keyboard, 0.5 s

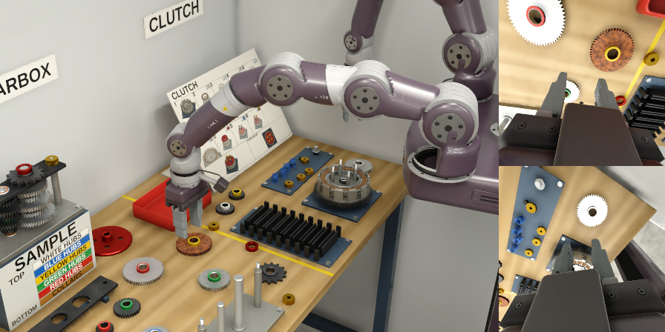R 289 842 1754, 0 100 0, 99 -1 11, 30. L -139 917 1321, 0 100 -1, 54 0 84, 45. Base. Camera 1019, 0 50 87, 100 0 0

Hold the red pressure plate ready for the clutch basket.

B 124 22 -1.6
